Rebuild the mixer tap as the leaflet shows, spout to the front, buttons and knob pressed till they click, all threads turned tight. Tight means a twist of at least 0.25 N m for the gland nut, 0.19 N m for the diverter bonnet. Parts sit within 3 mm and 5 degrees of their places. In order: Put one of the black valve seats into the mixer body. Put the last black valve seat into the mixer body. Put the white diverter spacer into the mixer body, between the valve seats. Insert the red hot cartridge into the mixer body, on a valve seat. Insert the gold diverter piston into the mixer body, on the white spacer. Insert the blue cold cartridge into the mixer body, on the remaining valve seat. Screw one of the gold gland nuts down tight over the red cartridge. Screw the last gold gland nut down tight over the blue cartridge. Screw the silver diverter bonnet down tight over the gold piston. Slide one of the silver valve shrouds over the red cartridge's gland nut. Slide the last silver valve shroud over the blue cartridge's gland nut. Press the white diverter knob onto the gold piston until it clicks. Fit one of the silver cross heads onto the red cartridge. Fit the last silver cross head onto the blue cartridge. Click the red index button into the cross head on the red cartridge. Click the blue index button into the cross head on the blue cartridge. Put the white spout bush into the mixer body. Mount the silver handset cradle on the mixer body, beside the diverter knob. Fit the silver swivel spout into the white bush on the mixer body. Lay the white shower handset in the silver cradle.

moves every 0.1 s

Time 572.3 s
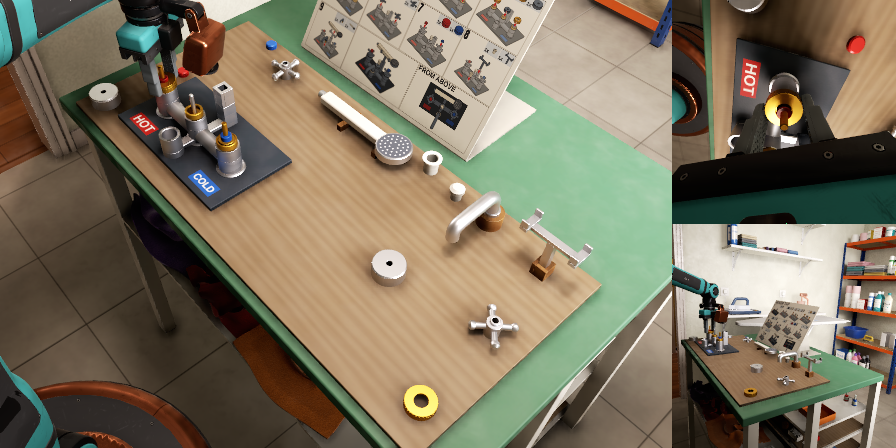C551 R436677469500600500538500592041

R500498499500506500500
R500499499500499500500
hold
hold
hold
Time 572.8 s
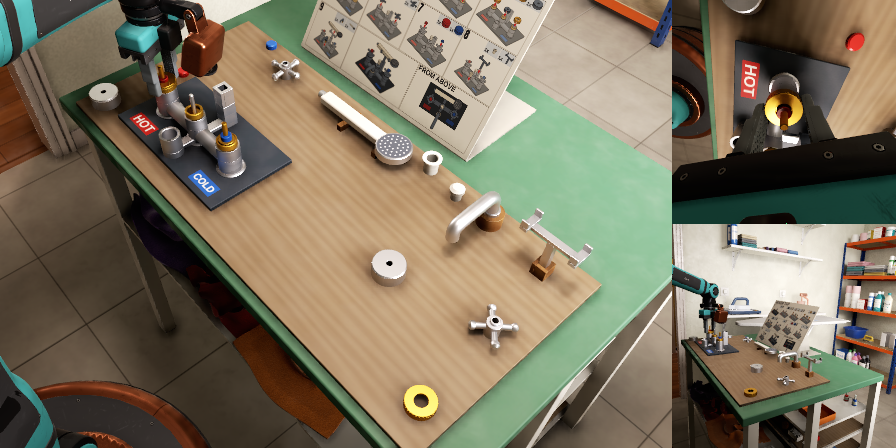C551 R436677469500600500540500592041

hold
R500499499500503500500
R500499499500506500500
R500499499500509500500
R500499499500511500500
R500499499500510500500
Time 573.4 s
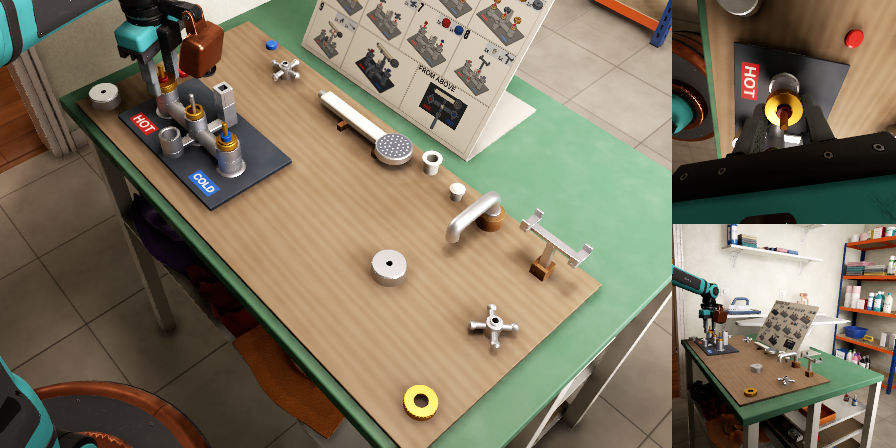C551 R436677469500600499545501589041

R500499499500509500500
R500499499500498500500
hold
hold
hold
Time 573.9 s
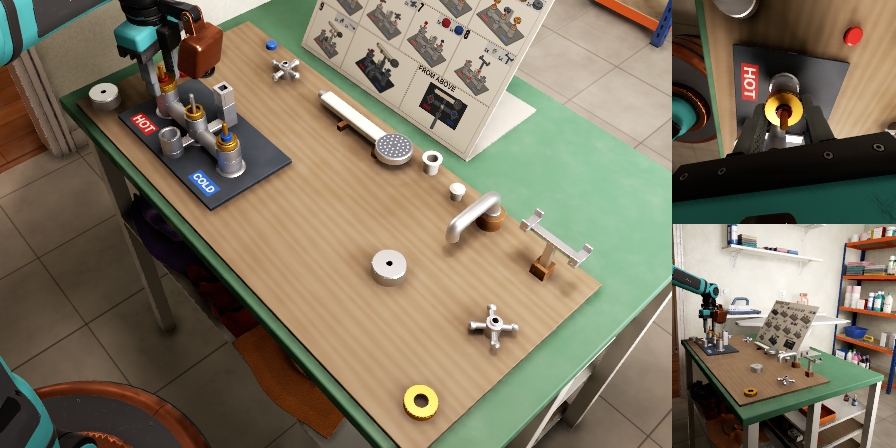C551 R436677469500600499547501589041

hold
R500499499500499500513
hold
hold
hold
R500493498
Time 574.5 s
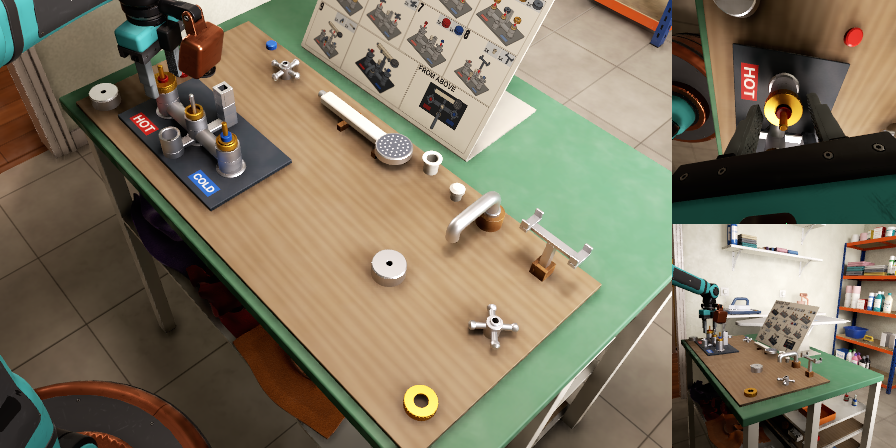C551 R436677469500600499546501589054

R500483498
R504473492
R512465482
R522465469501499500500
R532471455501497500500
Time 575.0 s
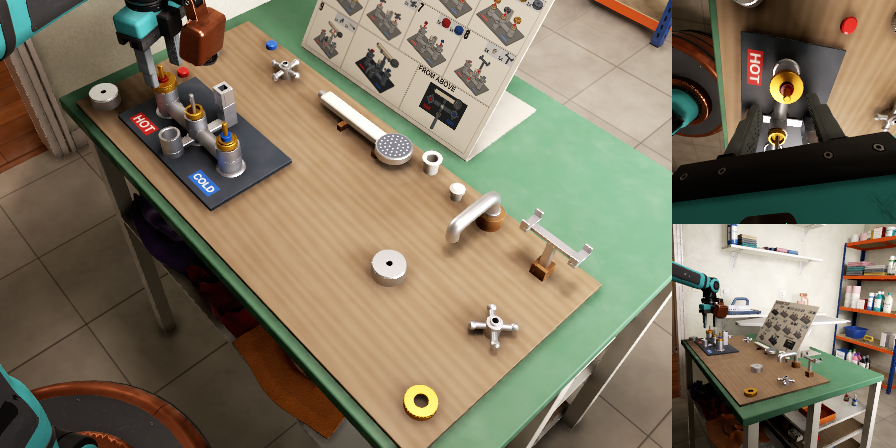C551 R439667465500600499545501589054

R539479446500496500500
R542487441500494500500
R544492440500494500500
R544496439500493499500
R545498438500493499500
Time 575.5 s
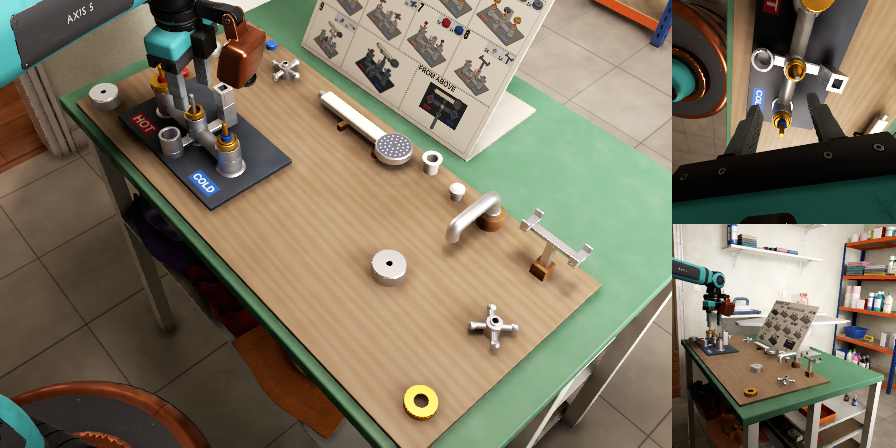C551 R456662442499600500539500592054

R544499438499493499500
R544499439499493499500
R544499439499493499500
R545500439500492499503
R545499439500492499500
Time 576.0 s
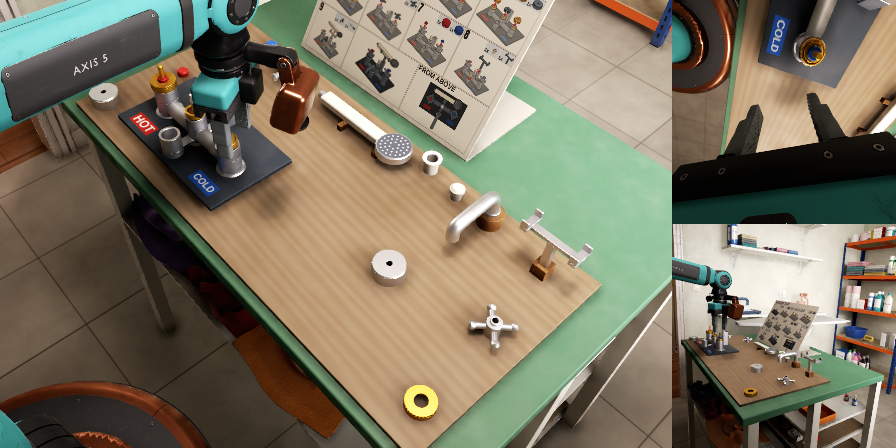C551 R473662417499600500529500596057

R545499438500493499500
R545499439499493499500
R545499439499493499500
R545500439499493499500
R544500439499493499500
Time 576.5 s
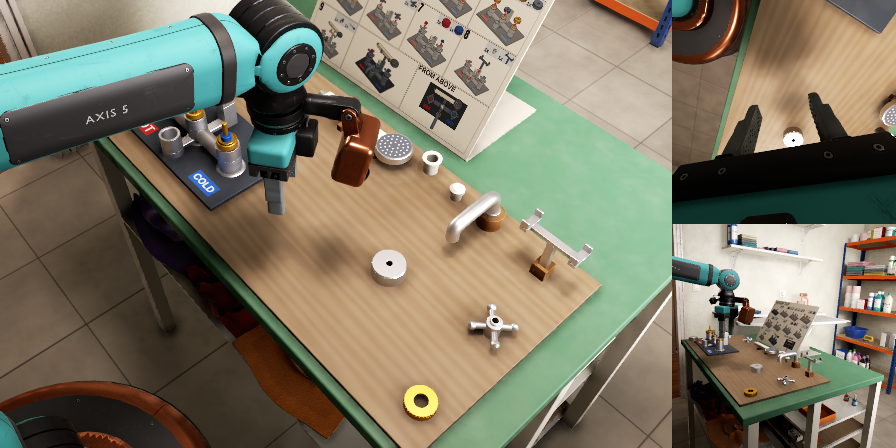C551 R491662393499600501519499598057

R544500438499493499500
R544500439499492499500
R545501439499492499500
R545503439499492499500
R545506439499493499500
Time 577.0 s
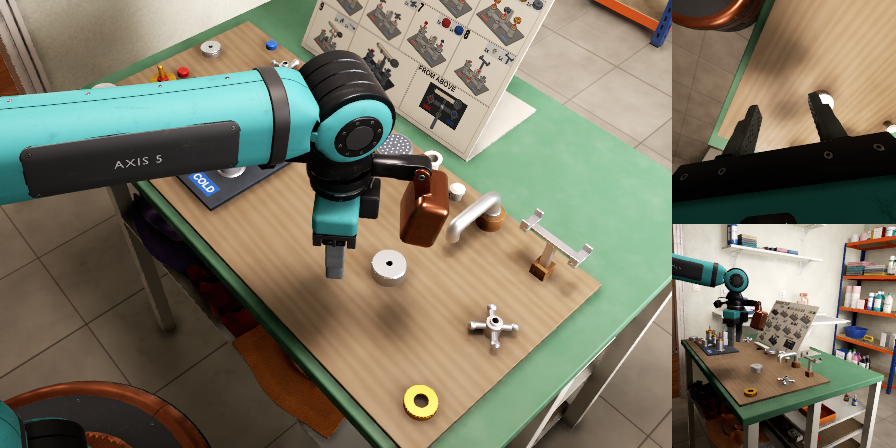C551 R509662368499600501509499600057

R544510439500493499500
R544513440500493499500
R543519442499493499500
R541526445499494499500
R535535452
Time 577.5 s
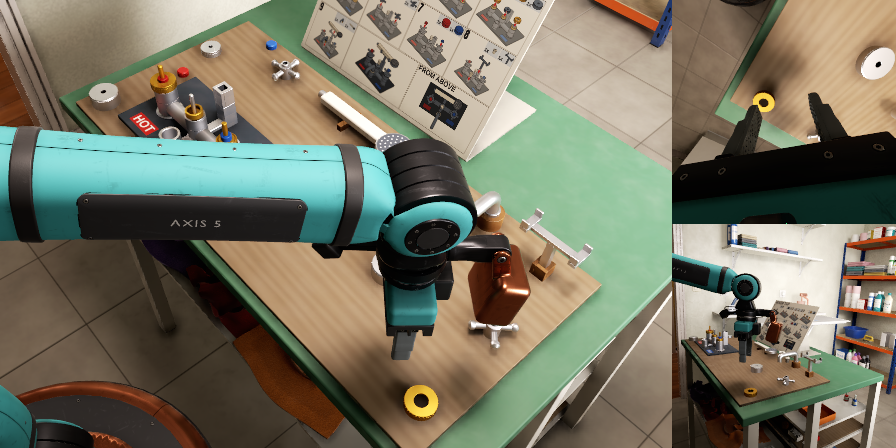C551 R526668344499600501499499600057

R525541464499498499500
R515540477
R507534489499499499500
R503524496
hold
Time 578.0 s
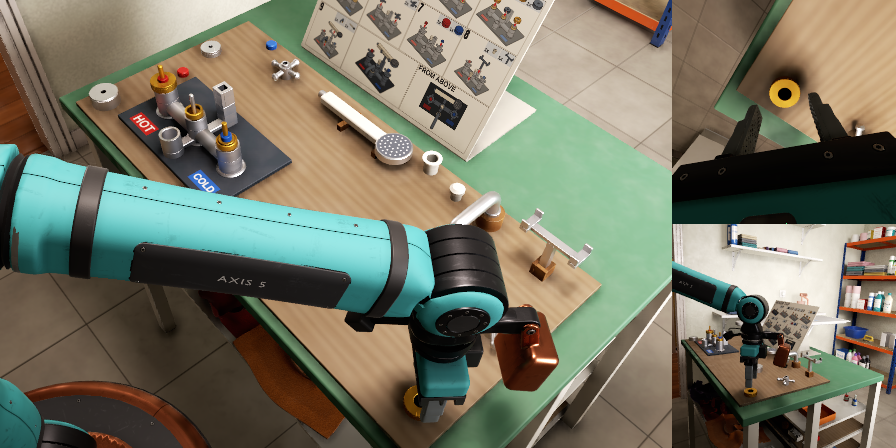C551 R533683334500600501497499600057

hold
hold
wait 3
R498499501
hold
hold
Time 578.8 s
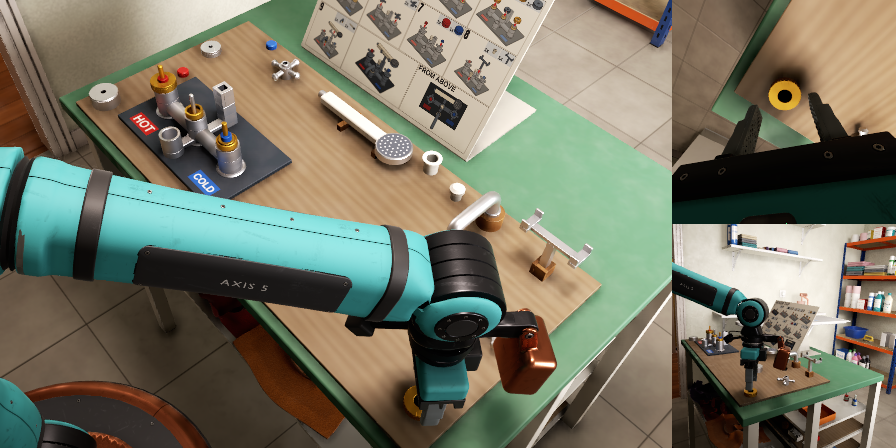C551 R533684335500600500497500600057

hold
hold
R498505501
R497511501500501500500
R497517501
R497518501
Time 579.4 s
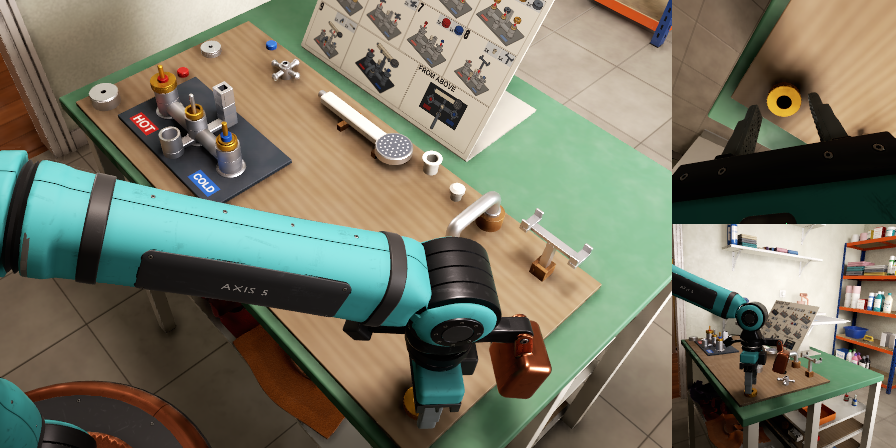C551 R533688335500600500498500600057

R498516501
R499512500
R499506500
hold
hold
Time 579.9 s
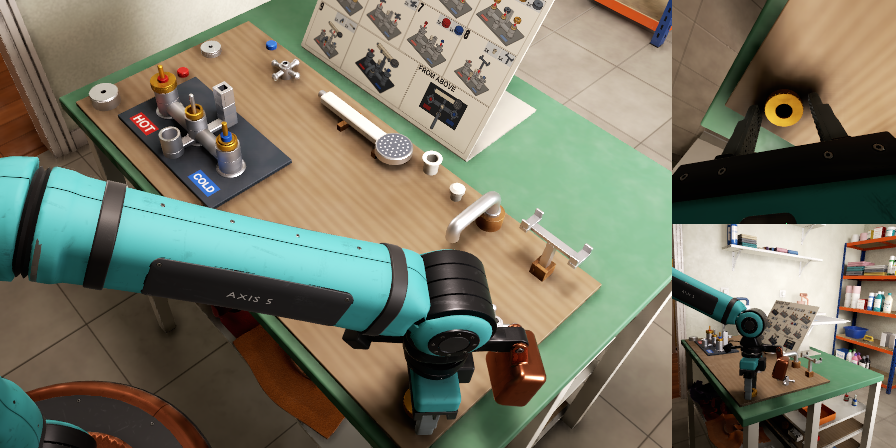C551 R533693335500600500498500600057

R499499500500500500474
hold
R499499500
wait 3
R498488501
R497476502
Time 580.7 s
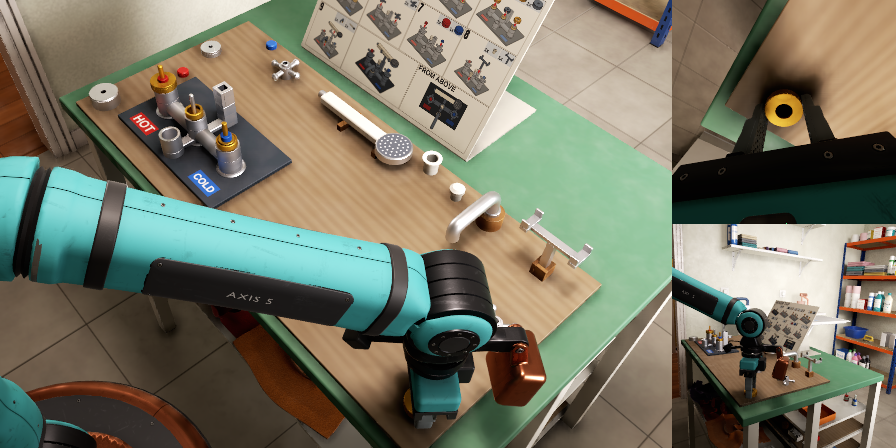C551 R533692335500600500498500600041

R492459509500497500500
R486449518500494500500
R478448530500487500500
R472452540500482500500
R467462547500478500500
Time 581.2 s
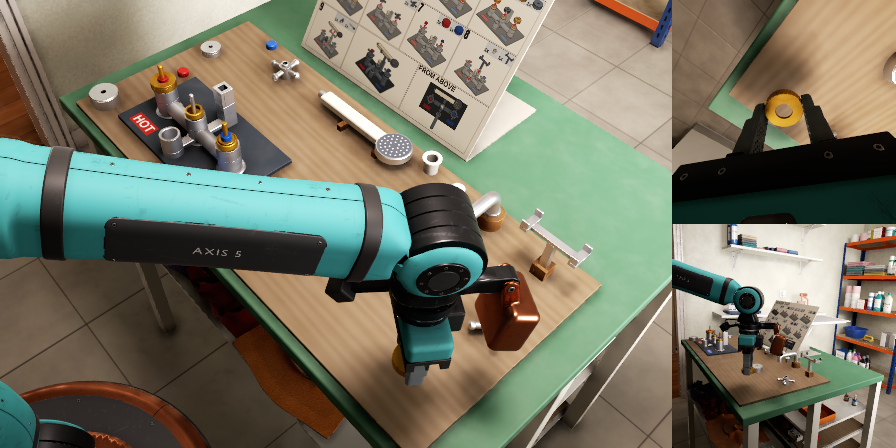C551 R527675343500600500486500599041

R464469550500476500500
R462476552500475500500
R461480553501475501500
R461485554501475501500
R461487554501475501500
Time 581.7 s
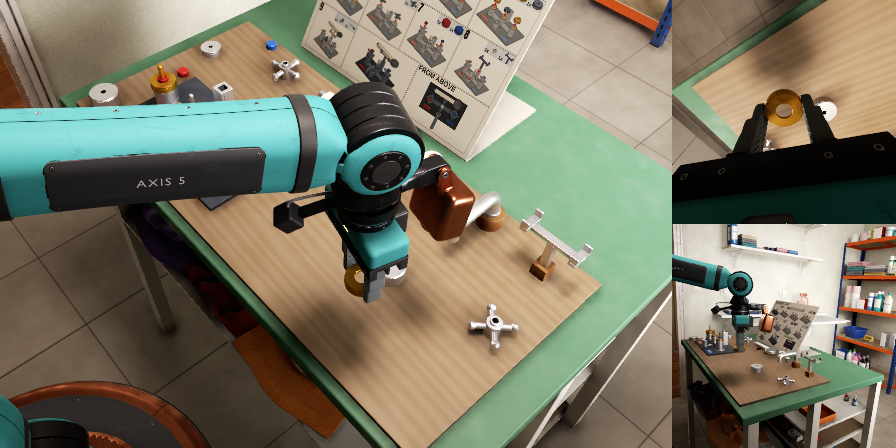C551 R513664364500600499454501589041

R461490554501474500500
R461491555501474500500
R461493555501474501500
R461495555501475501500
R461496555501475501500
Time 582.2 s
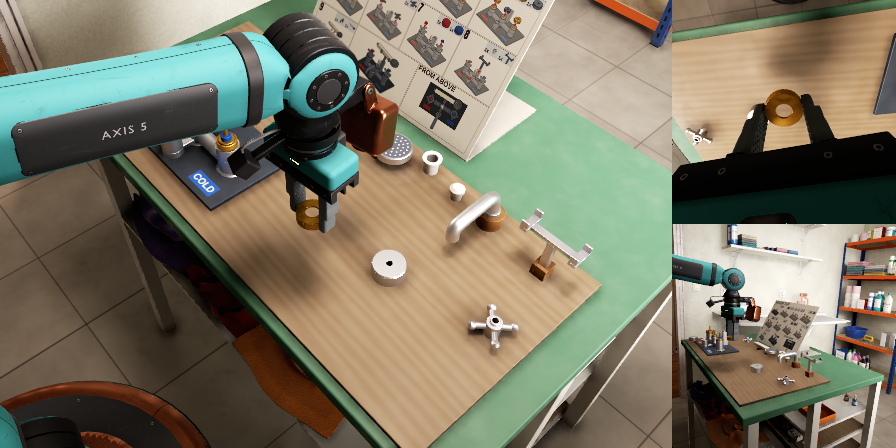C551 R498661387500600499425501566041

R461497555501475500500
R460498555501475500500
R460499555501474501500
R461499555501474501500
R461500556500475501500
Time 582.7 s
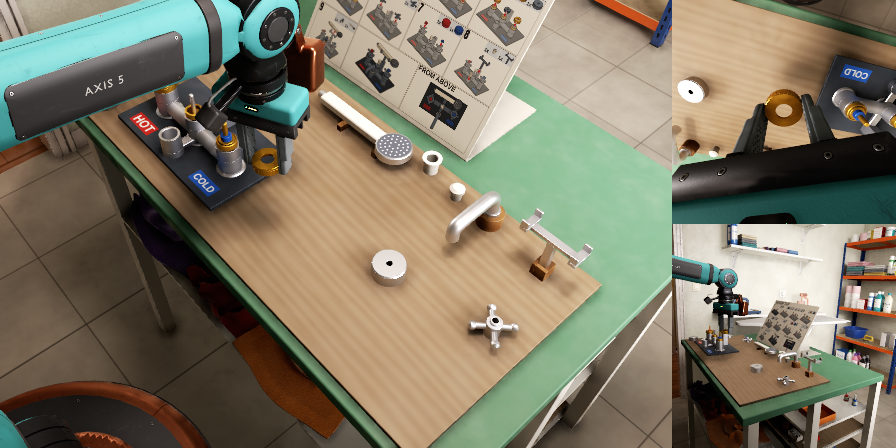C551 R483660409501600500407501536041

R461500557500477501500
R460500556501479501500
R464502551501484501500
R469507542501490500500
R480517528
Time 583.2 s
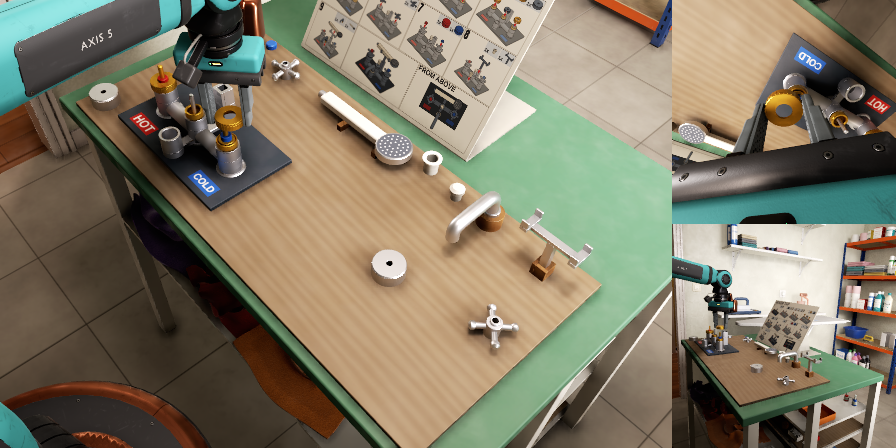C551 R468661431500600499400500510041

R489527515
R496530506
R498526501
R499515500
R499507499
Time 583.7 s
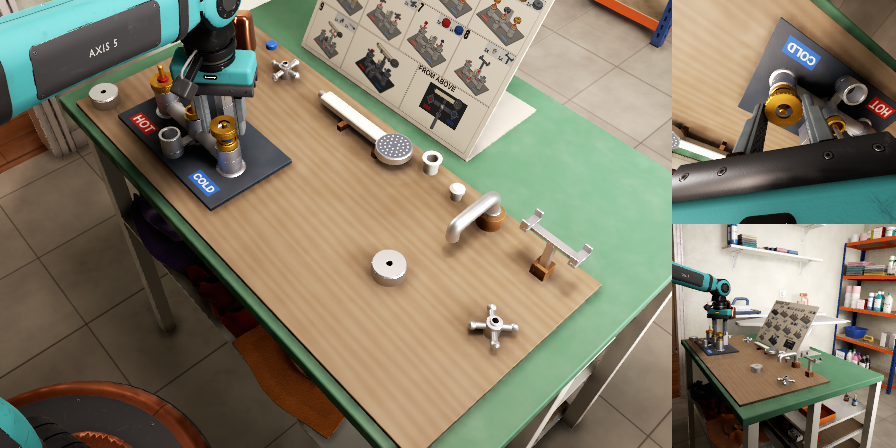C551 R465671435500600500400500509041

hold
hold
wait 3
R500498498
hold
hold
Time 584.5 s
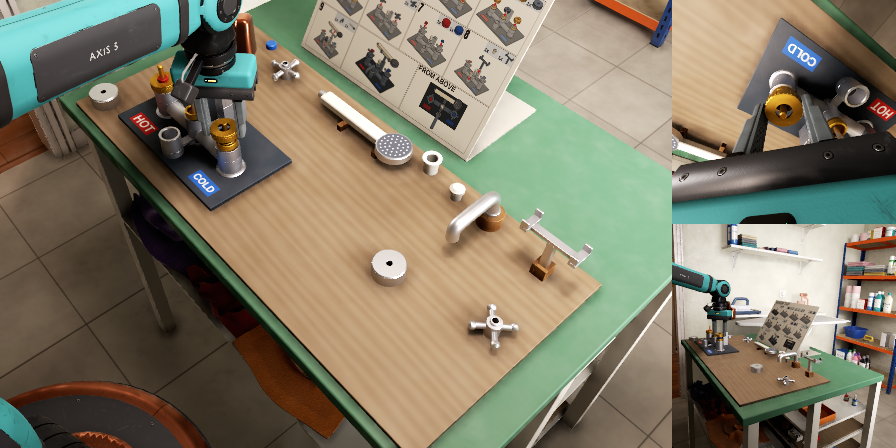C551 R465672435500600500400500509041

hold
R500499499
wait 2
R500500499
R500502499
R500504499
R499505499
R499506499
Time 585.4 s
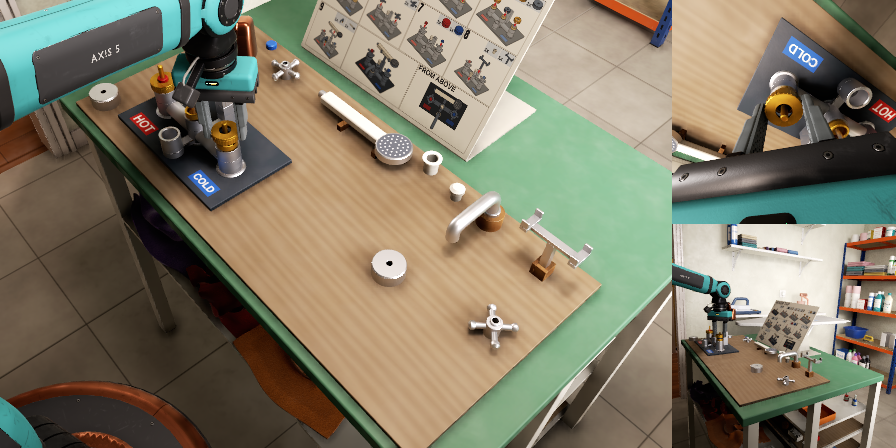C551 R466673435500600500400500509041

R499506499
R500506499
R500505499
hold
hold
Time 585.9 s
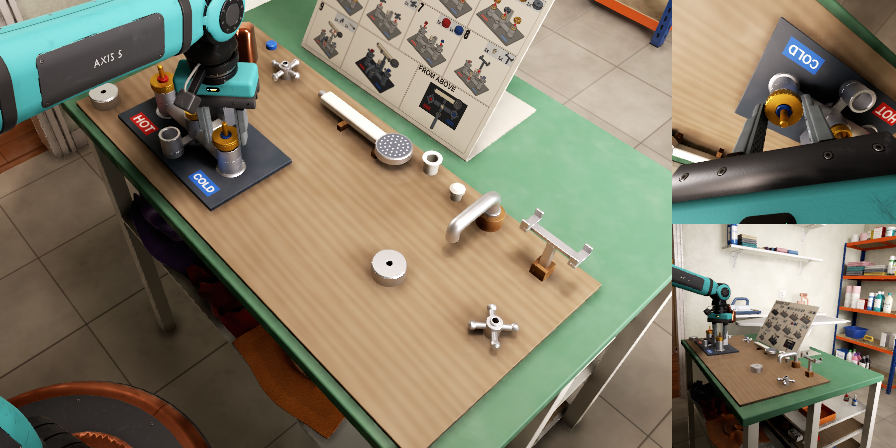C551 R466675435500600500400500509041

R500501499500521500500
R500501499500542500500
R500501499500560500500
R500501499500565500500
R500501499500567500500
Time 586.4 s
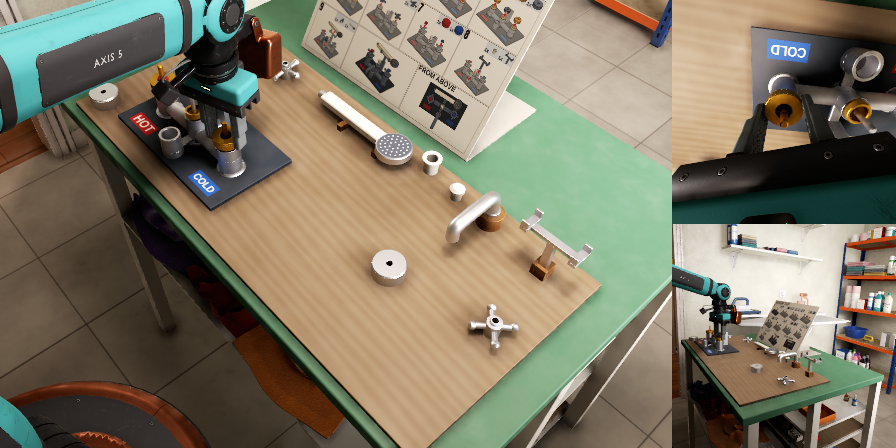C551 R466675435500600500418500558041

R500501499500567500500
R500501499500567500500
R500501499500567500500
R500501499500568500500
R500501499500568500500
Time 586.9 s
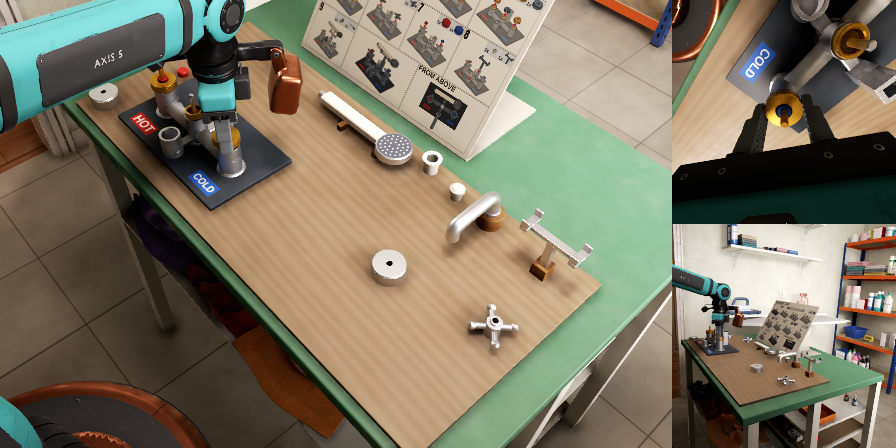C551 R466676435500600500498500600041

R500501499500568500500
R500501499500567500500
R500501499500567500500
R500501499500567500500
R500501499500568500500
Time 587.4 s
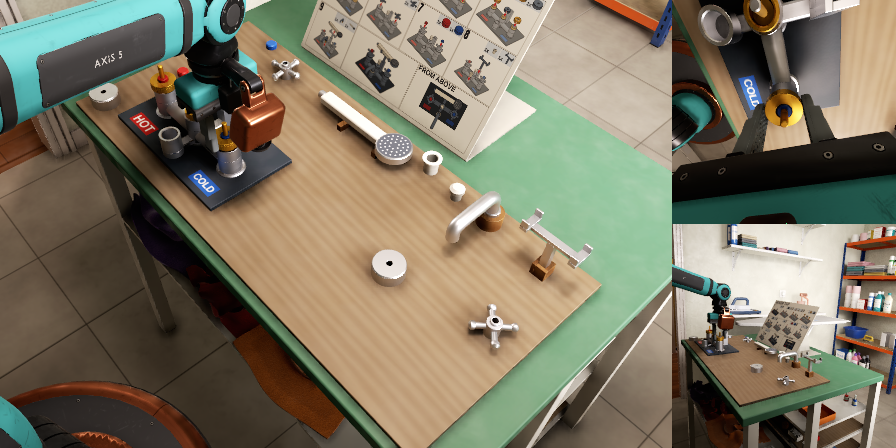C551 R466676435500600500580500560041

R500501499500568500500
R500501499500568500500
R500501499500564500500
R500501499500546500500
R500501499500526500510
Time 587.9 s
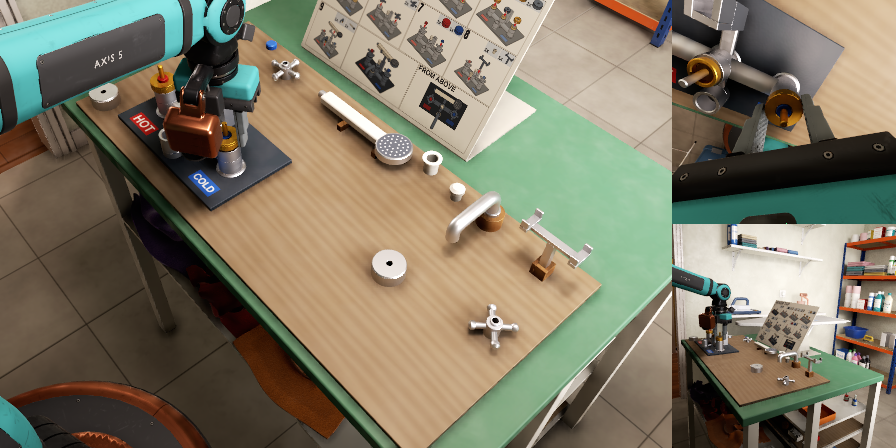C551 R466676435500600500597500475041

hold
R499500499500499500500
R499499499500479500500
R499498499500457500500
R500499499500440500500
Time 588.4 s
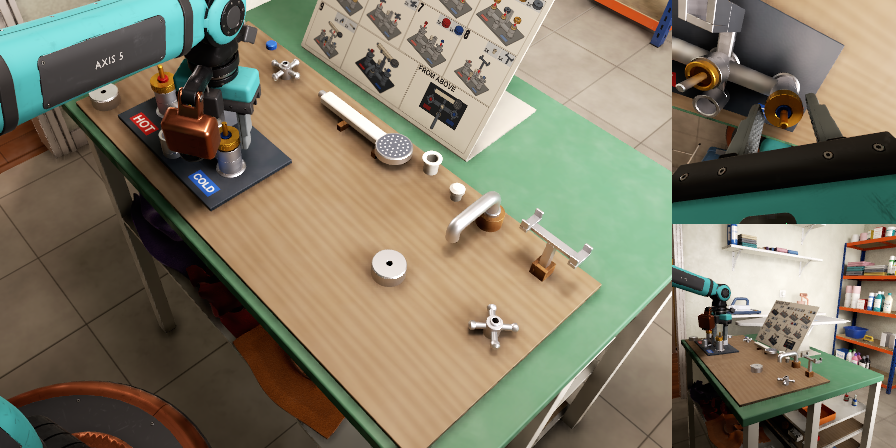C551 R466676434500600500599500485051

R500499499500433500500
R500499499500431500500
R499499500500431500500
R499498500500431500500
R499499499501431500500
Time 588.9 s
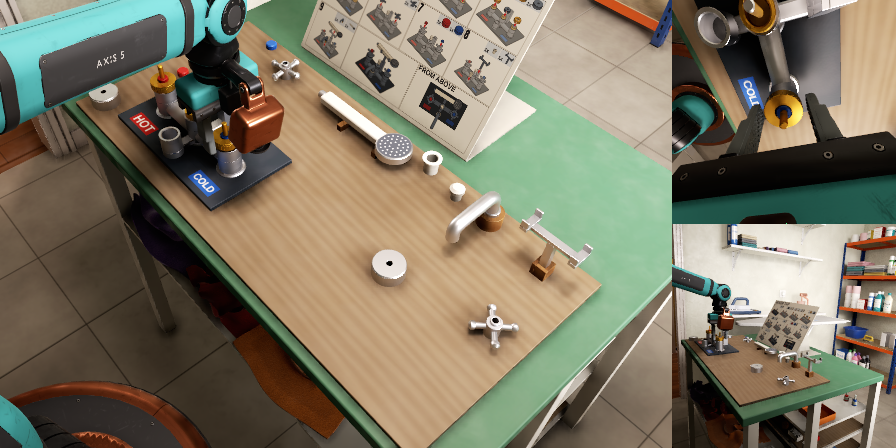C551 R466676435499600499569501572051

R499499499501431500500
R500499499501431500500
R500499499500431499500
R500499499500431499500
R499499499500431500500
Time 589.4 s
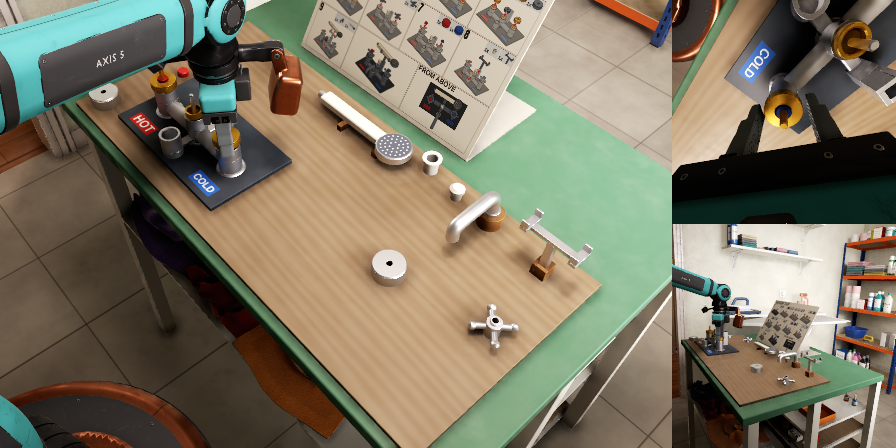C551 R466676435500600499479501598051

R499499499501431500500
R500499499501431500500
R500499499501431500500
R500498499500431500500
R499498499500431500500
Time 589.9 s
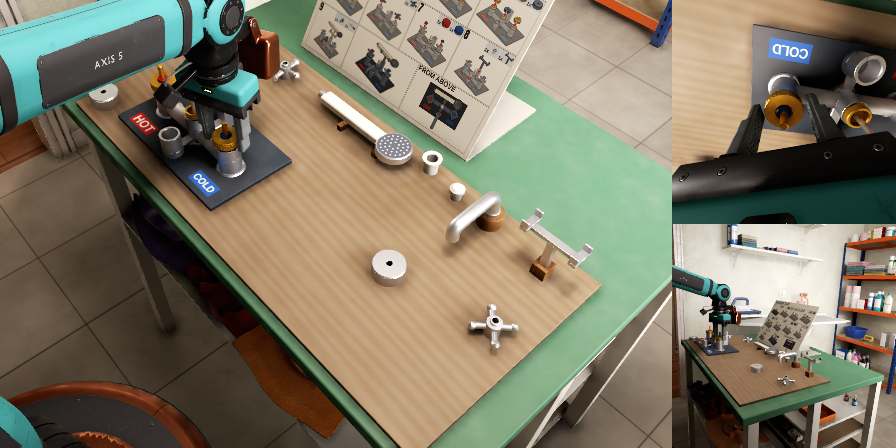C551 R466676435500600500407500537051

R499498499500431500500
R499499499500431500500
R500499499500431500500
R500499499500431500500
R500499499500431501500
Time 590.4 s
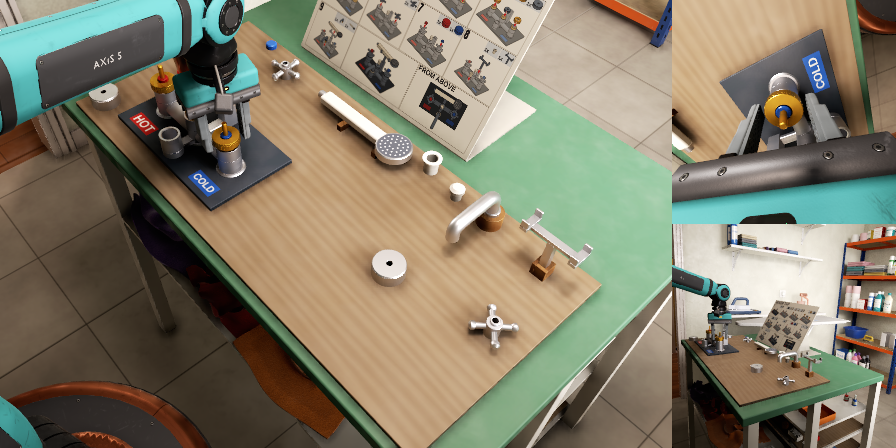C551 R466676435501600500417501444051

R500499499500431500500
R500499499500431500500
R500499499500431500500
R499499499499431500500
R499499500499431500500
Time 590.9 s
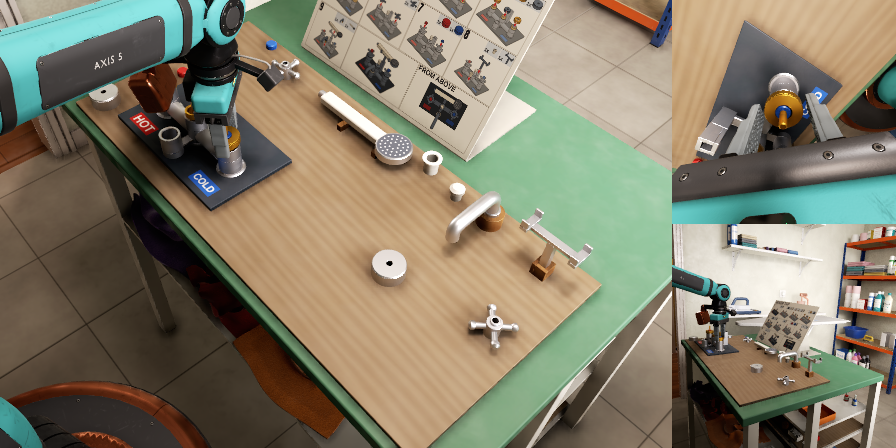C551 R466676434500600500500500400051

R499499500500431500500
R500499499500434500500
R500499499500452500500
hold
hold
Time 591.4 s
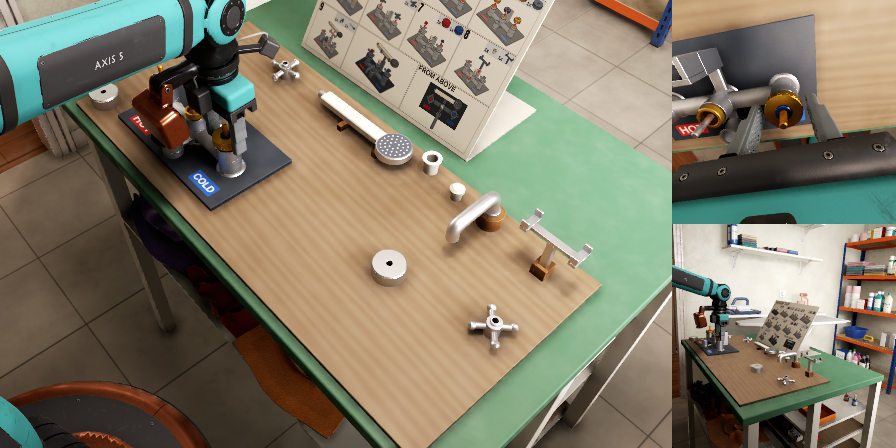C551 R466676435500600500572500430051

R499499499500498500480
R499499499500500500500
hold
hold
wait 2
R500499499500522500500
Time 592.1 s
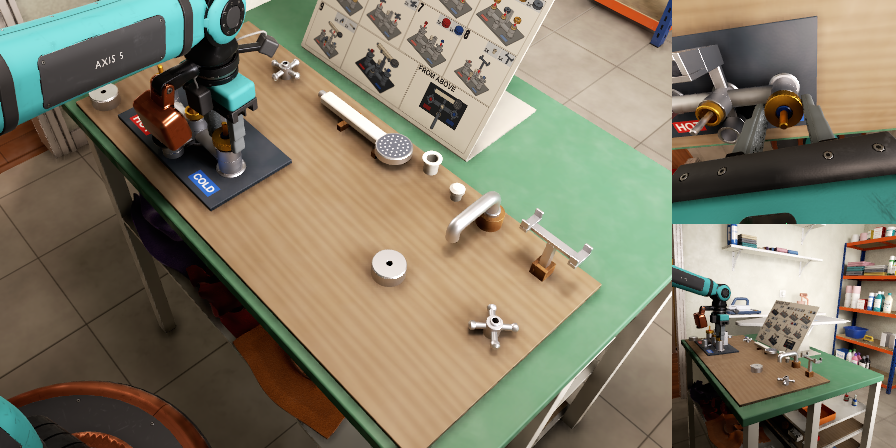C551 R466676435500600500573500432041

R500499499500544500500
R500499499500562500500
R499499499500568500500
R499499499500569500500
R499499499500569500500
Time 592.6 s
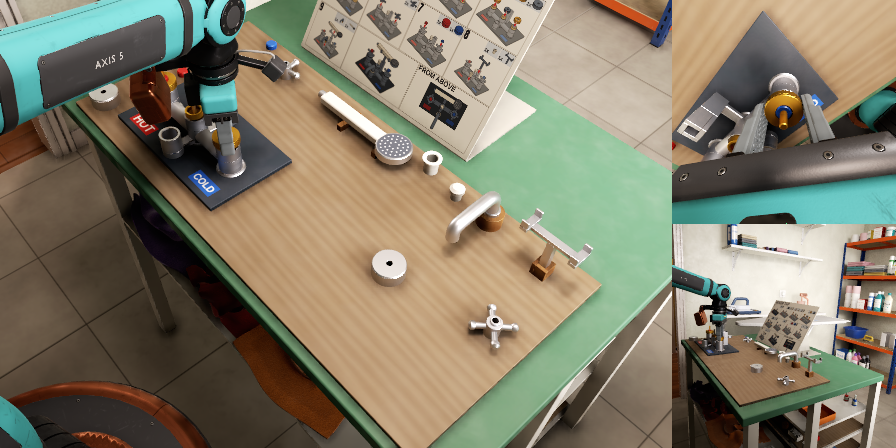C551 R466676435500600500506500400041

R499499499500569500500
R499499499500569500500
R499499499500569500500
R499499499500569500500
R499499499500569500500
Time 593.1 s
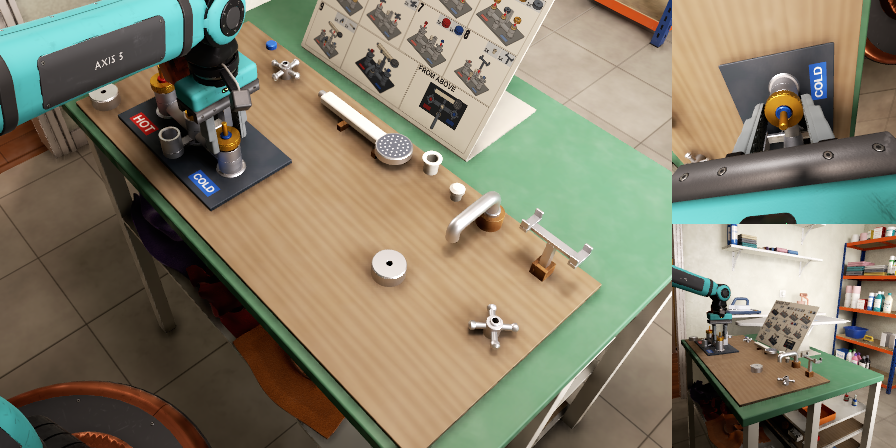C551 R466676434500600500421500439041

R500499500500569500500
R500499500500569500500
R500499500500569500500
R500499500500570500500
R500499500500570500500
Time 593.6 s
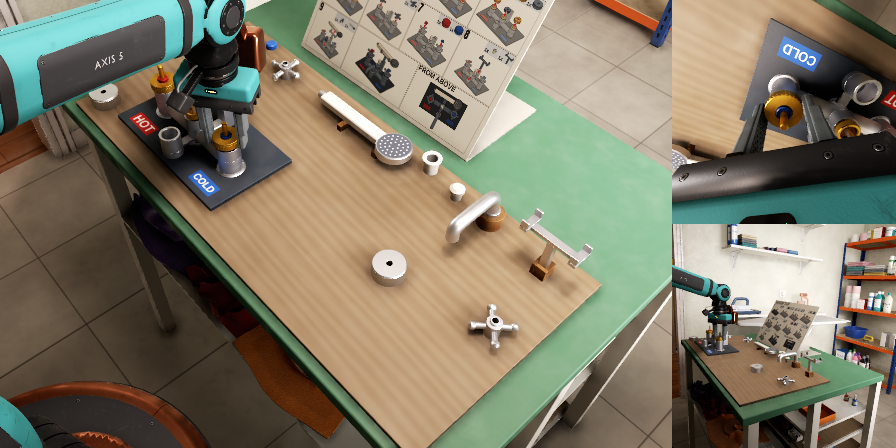C551 R466676434500600500405500532041

R500499500500570500500
R500499500500569500500
R500499500500569500500
R500499500500569499500
R500499499500569499500
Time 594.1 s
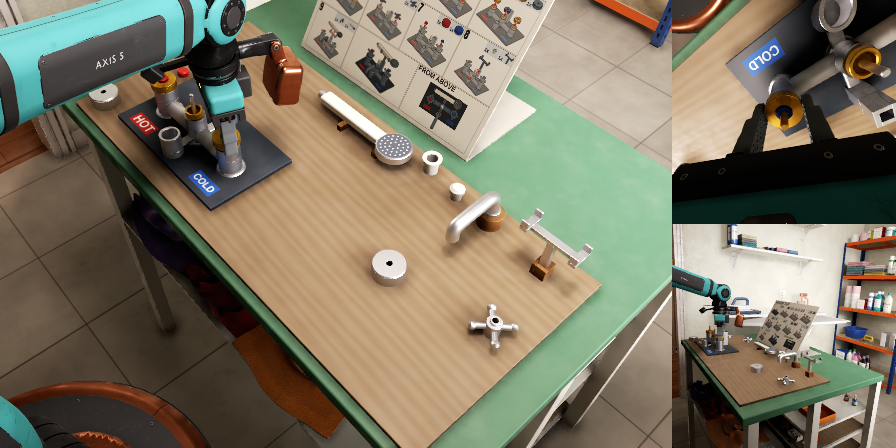C551 R465676435500600500474500596041

R500499499500569499500
R500499499500569500500
R500499499500569500500
R500499499500569500500
R500499499500570500500
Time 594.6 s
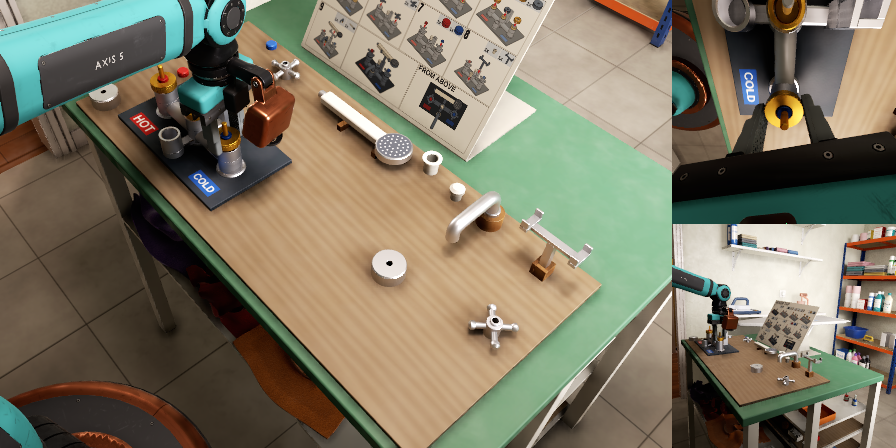C551 R465677435500600500565500576041

R500499499500570500500
R500499499500570500500
R500499499500569500500
R500499499500565500500
R500499499500547500500
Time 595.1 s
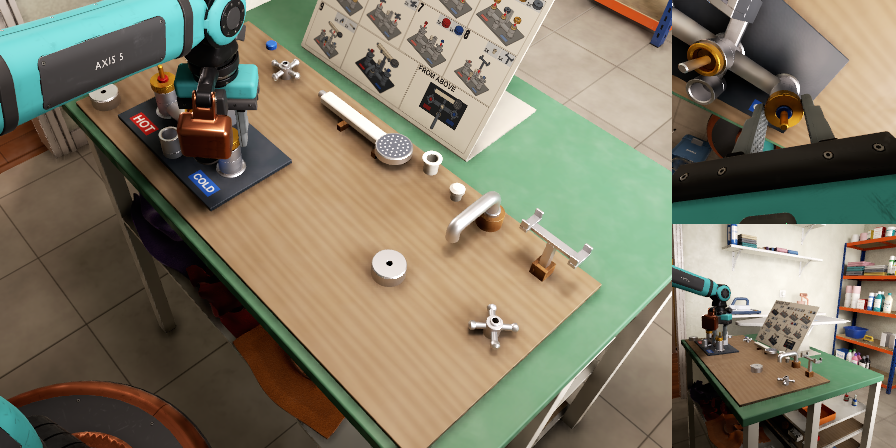C551 R466677435500600500599500489041

R500499499500526500510
R500499499500510500509
hold
R499498499500500500500
R499498499500496500500
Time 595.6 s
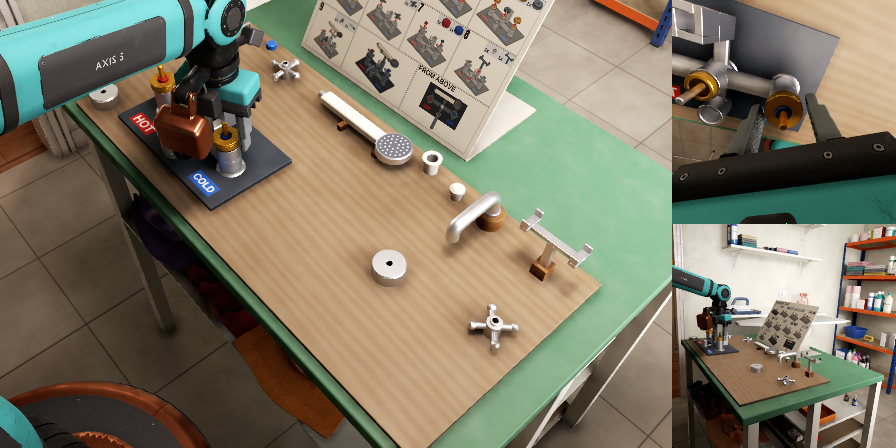C551 R466677435500600500594500466050

R499498499500477500500
R499499499500455500500
R500499499500438500500
R500499499500431500500
R500499499500429500500
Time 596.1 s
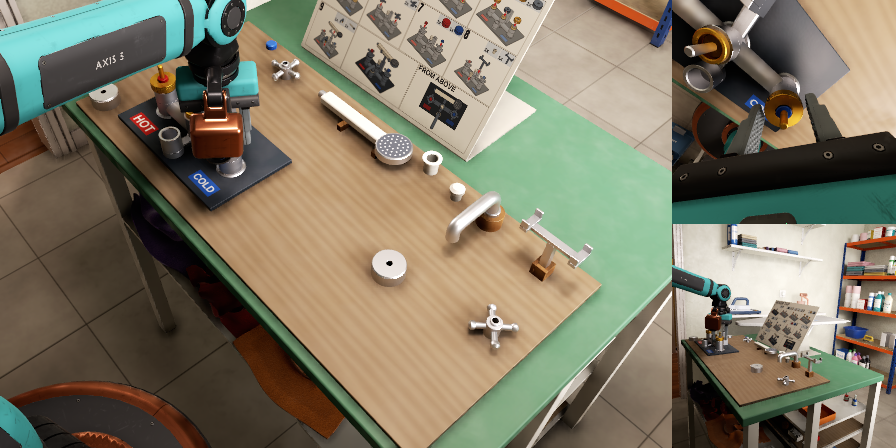C551 R466676435500600500597500523050

R499499499500429500500
R499499499500428500500
R499499499500429500500
R499499499501428500500
R500499499501429500500
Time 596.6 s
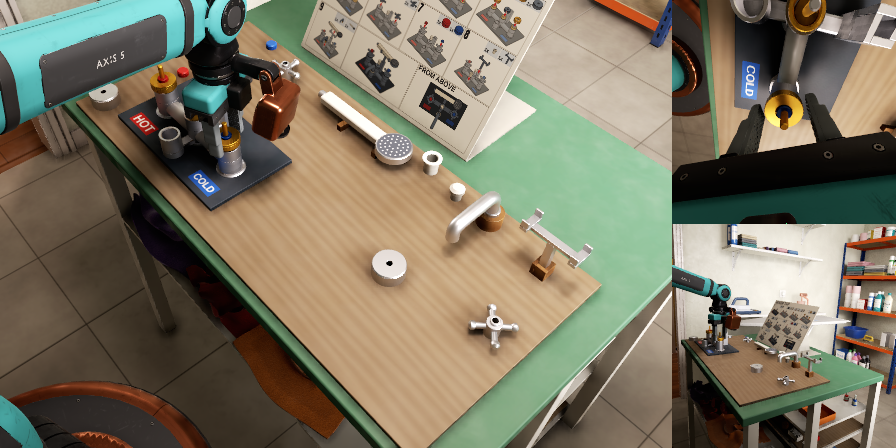C551 R466676435499600499533501595050

R500499499501429500500
R500499499501429499500
R499499499501429500500
R499499499500428500500
R499499499500428500500
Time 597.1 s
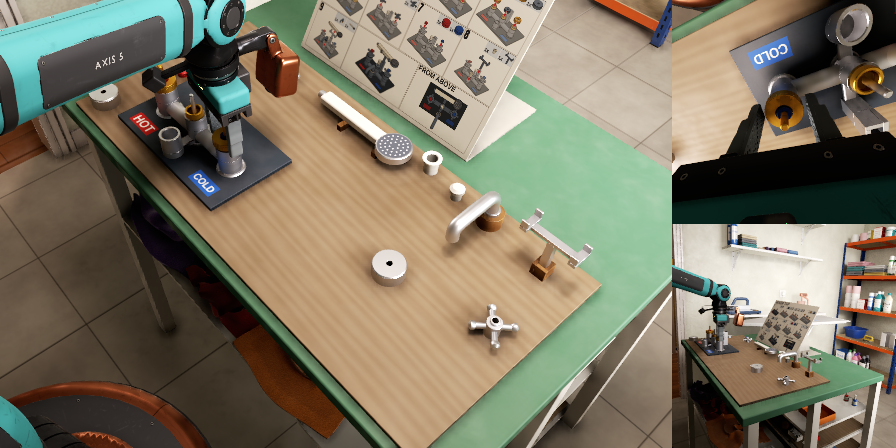C551 R465677434500600500437500578050

R500499500500428500500
R500499499501429500500
R500498499501429500500
R500499499500429500500
R500498499500429500500
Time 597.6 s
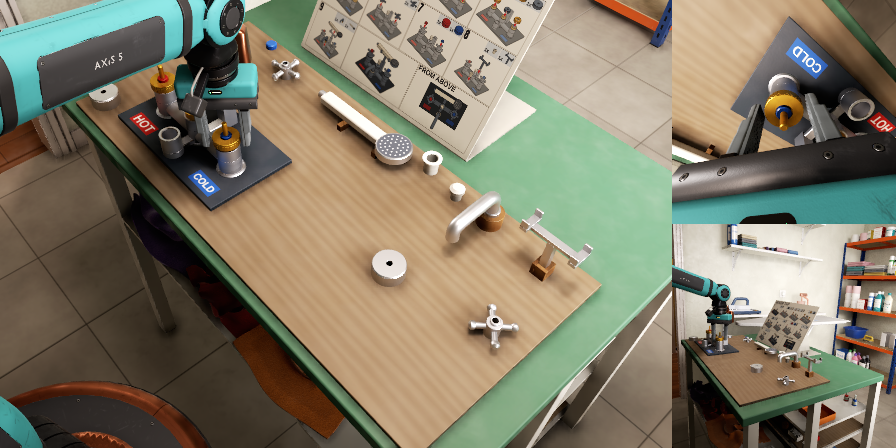C551 R466676434500600500401500488050

R500499500500429500500
R499499499500429500500
R499499499500428500500
R499499499500428500500
R500499499500428500500
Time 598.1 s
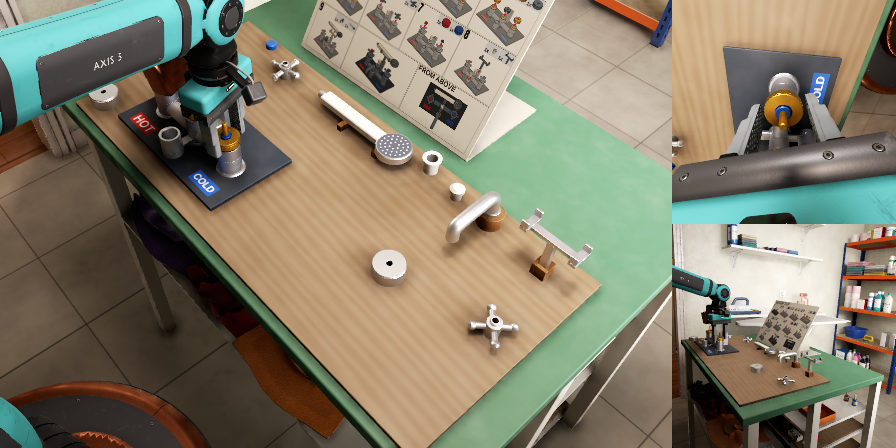C551 R465677435500600500457501410050

R500499499500433500500
R500499499499451500500
hold
hold
R499499499500498500481
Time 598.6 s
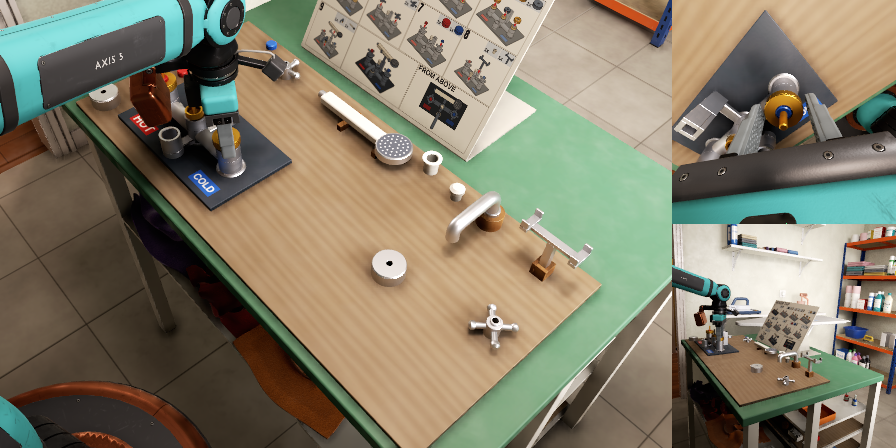C551 R466677435500600500519500402050

hold
hold
hold
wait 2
R499499499500523500500
R500499499500545500500
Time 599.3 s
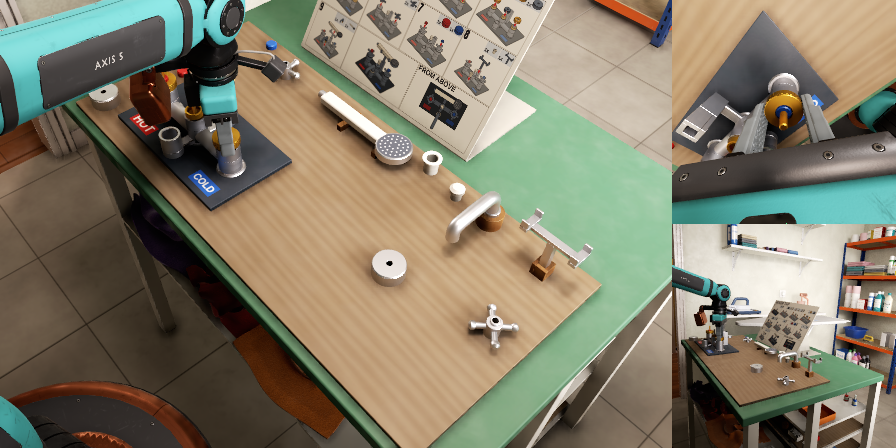C551 R466677435500600500509500400041

R500499499500564500500
R500499499500570500500
R499499499500571500500
R499499499500572500500
R499499499500572500500
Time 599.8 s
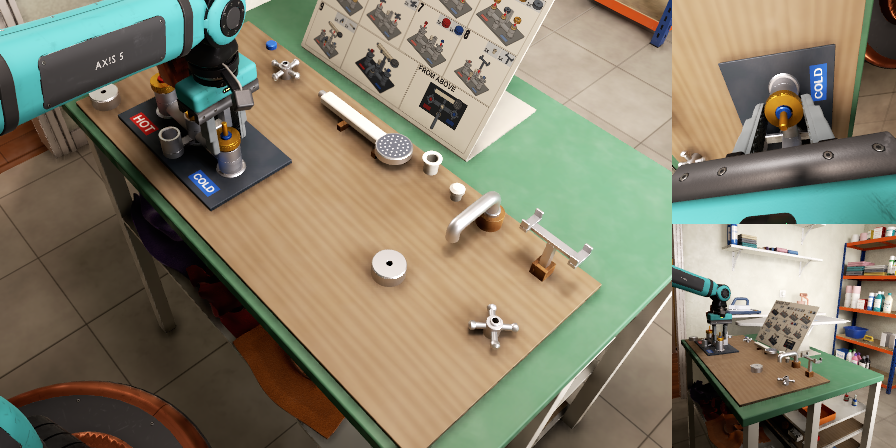C551 R466677435500600500422500437041

R499499499500572500500
R500499499500571500500
R500499499500571500500
R500499499500571500500
R500499499500571500500
